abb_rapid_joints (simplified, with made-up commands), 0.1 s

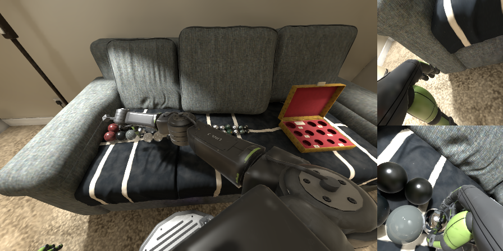R joints 75 -6 -89 32 -138 71 -97, 673 -49 29, 0 -1 -100, 83 -56 0, 32, tips 15 13 124, 14 77 125, 6 44 65, -10 41 57, -22 41 52. L joints -43 29 23 135 33 -59 7, 265 350 -27, 0 0 -100, -100 0 0, 96, tips 15 12 123, 21 -106 124, 4 -106 125, -13 -107 122, -28 -104 102. Torso joints 80. Base. Head -30 45. Camera 91 -39 579, 61 -35 -71, -50 -87 0
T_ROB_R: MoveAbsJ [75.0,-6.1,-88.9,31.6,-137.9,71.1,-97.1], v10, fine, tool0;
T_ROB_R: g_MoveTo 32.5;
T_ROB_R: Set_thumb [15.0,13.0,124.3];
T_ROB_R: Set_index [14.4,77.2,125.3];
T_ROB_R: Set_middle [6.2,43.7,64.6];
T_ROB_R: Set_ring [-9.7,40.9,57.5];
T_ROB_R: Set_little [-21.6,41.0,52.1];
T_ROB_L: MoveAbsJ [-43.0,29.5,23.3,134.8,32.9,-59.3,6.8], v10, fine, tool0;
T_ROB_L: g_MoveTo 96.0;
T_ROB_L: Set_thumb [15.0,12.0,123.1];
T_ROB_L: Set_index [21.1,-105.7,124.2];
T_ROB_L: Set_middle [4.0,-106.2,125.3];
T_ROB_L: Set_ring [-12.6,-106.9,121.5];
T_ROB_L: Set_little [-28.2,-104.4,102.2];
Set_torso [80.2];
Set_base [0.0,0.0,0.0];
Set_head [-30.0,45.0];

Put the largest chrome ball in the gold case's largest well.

T_ROB_R: MoveAbsJ [77.3,-3.2,-88.4,38.2,-137.1,75.3,-96.0], v300, fine, tool0;
T_ROB_R: g_MoveTo 17.6;
T_ROB_R: Set_thumb [16.0,31.0,121.8];
T_ROB_R: Set_index [16.4,58.7,122.3];
T_ROB_R: Set_middle [6.2,44.7,63.0];
T_ROB_R: Set_ring [-9.8,41.8,55.9];
T_ROB_R: Set_little [-21.4,41.2,51.4];
Set_base [0.0,-0.1,0.0];
